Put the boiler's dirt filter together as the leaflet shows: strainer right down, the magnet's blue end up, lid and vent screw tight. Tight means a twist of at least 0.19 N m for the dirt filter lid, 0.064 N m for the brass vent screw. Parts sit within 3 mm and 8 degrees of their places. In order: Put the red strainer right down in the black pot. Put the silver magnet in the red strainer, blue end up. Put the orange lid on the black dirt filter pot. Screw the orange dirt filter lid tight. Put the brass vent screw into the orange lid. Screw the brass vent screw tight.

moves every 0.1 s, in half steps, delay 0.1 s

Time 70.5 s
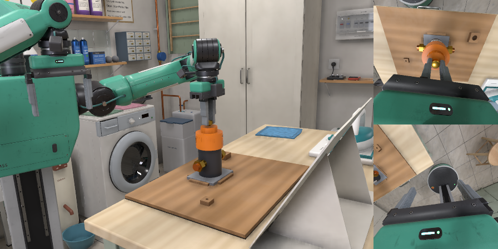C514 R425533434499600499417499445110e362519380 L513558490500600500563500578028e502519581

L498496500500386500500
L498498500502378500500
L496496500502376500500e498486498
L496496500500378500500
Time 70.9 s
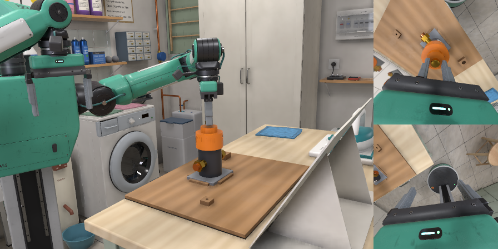C514 R425533434499600499417499445110e362519380 L514558490500600500489500599032e501516581

L498498502500378500500
L498498502500378500500
L496498500500376498500
L496498500500378500500
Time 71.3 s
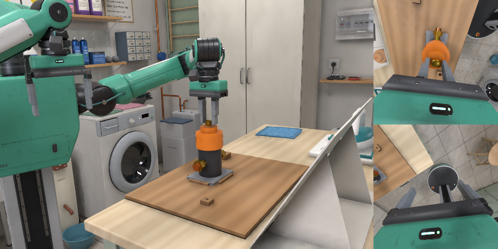C514 R425533434499600499417499445110e362519380 L514558490500600500415500553032e500514581

L498498500500378500500
L498498502500376500500e494478498
L496498502500376500500
L496496500500378500500
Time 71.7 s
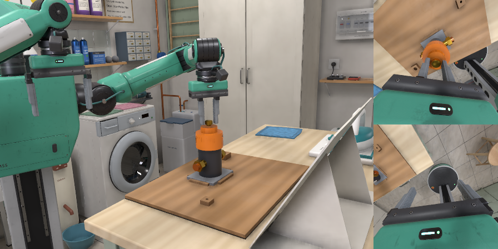C514 R425533434499600499417499445110e362519380 L514558490500600500406500467032e499510581

L498496500500378500500
L498498500500378500500
L498498502500376500500
L496498502500376500500
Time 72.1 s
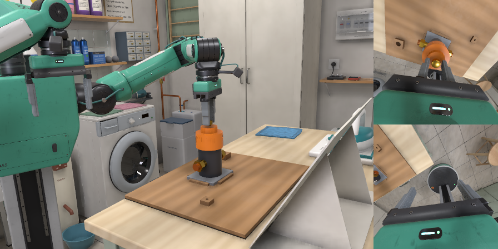C514 R425533434499600499417499445110e362519380 L514558489500600500467500406032e496502581

L496496500498378498500
L496496500498378498500
L496498500500380500500
L498498500500400500500
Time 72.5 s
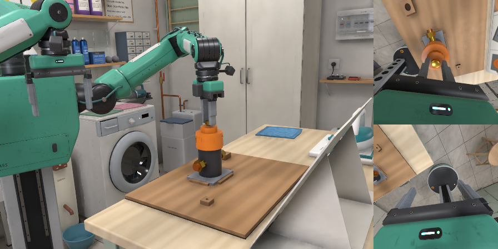C514 R425533434499600499417499445110e362519380 L514558490500600500553500415032e491492580

L498498500500428500478
L498498502498470500500
L498498502500512500500
L498498502500564500500
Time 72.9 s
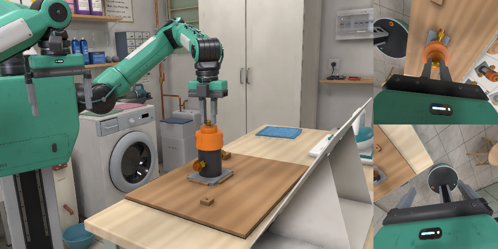C514 R424533434499600499417499445110e362519380 L514558489500600500589500453021e488486578

L498498502500602500500
L498498502500620500500
L498498502500624500500
L498498502500624500500
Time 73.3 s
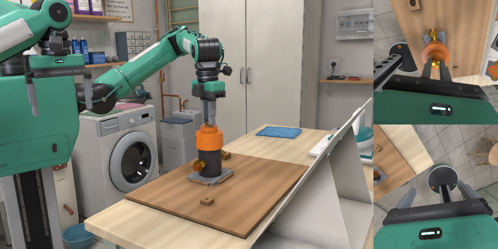C514 R425533434499600499417499445110e362519380 L514558489500600500534500406021e494497580

L498498502500624500500
L498498502500622500500
L498498502500622500500
L498498502500622500500
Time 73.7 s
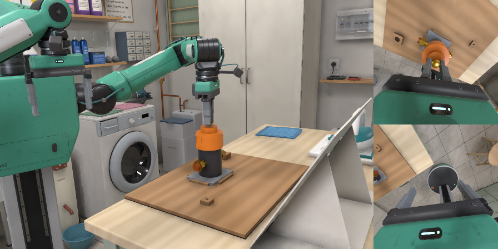C514 R425533434499600499417499445110e362519380 L514558489500600500457500410021e497504581

L498498502500624500500
L498498502500624500500
L498498502500624500500
L498498502500622500500
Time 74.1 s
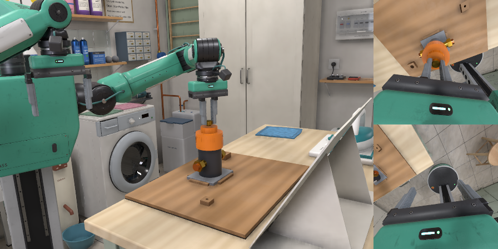C514 R425533434499600499417499445110e362519380 L514558489500600500403500478021e499511581

L498498502500622500500
L498498502500622500500
L498498502500624500500
L498498502500622500500
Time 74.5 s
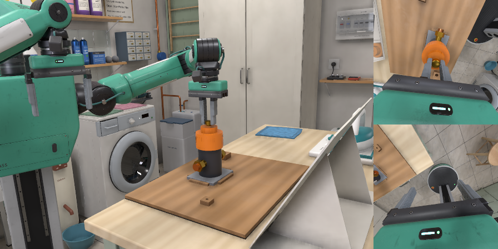C514 R425533434499600499417499445110e362519380 L514558489500600500422500562021e501514581

L498498502500622498500
L498498502500622498500
L498498502500624500500
L498498502500624500500
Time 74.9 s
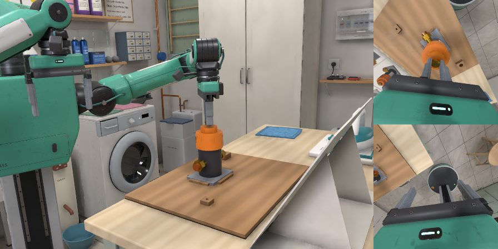C514 R425533434499600499417499445110e362519380 L514558489500600500499500600021e501517581

L498498502500616500500e504508496
L498498502500574500500
hold
L498498502500504498500
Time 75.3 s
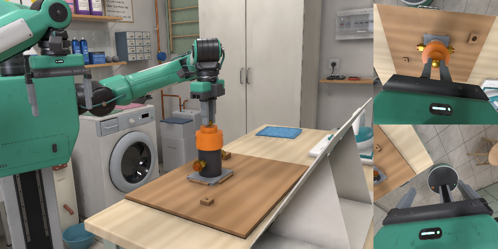C514 R425533434499600499417499445110e362519380 L514558489500600500569500573021e502519580

hold
hold
L498498502500466500514
L498498502500430500511
